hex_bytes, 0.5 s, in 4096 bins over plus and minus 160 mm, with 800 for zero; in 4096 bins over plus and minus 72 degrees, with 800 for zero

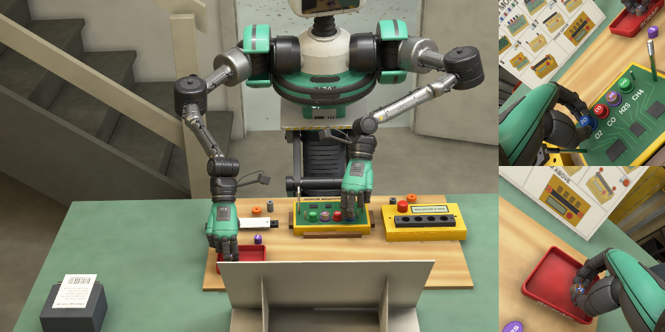R -107 1113 1379, 2 100 -1, -6 -1 -100, 12, tips 15 31 124, 24 57 125, 6 58 126, -10 43 56, -22 42 51. L 199 1081 1505, 0 100 0, 30 0 95, 12, tips 15 -33 124, 23 -60 125, 7 -60 125, -10 -43 56, -22 -42 50. Base. Camera 1151, -3 53 85, 100 6 0

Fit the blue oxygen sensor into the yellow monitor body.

800800800800800800FFF800800800800800800800800800800800800800800800805800850800800800FFD800800800800800800800800800800800800800800800800800800
